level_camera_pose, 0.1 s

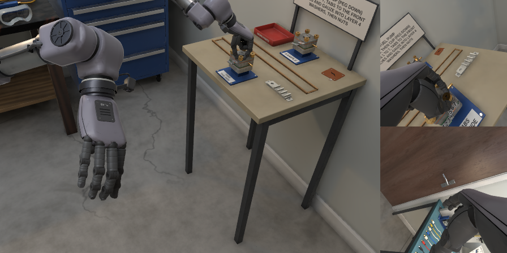R -158 506 438, -36 87 -35, 56 -10 -82, 96, tips 15 -12 123, 26 105 124, 5 106 125, -16 106 122, -40 102 103. L 209 695 1194, 0 100 0, -98 0 -19, 3, tips 15 -34 124, 22 -61 126, 5 -43 73, -11 -40 65, -27 -38 59. Base. Camera 797, 2 66 75, 100 -3 0
R460626360464587465556490418096t500500500i500500500m500500500r500500500l500500500 L552674548500600500402500481003t500500500i500500500m500500500r500500500l500500500 B500500500

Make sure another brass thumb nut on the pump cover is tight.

L552674548500600500402500481000t506457474i496543469m500500497r500500497l500500497
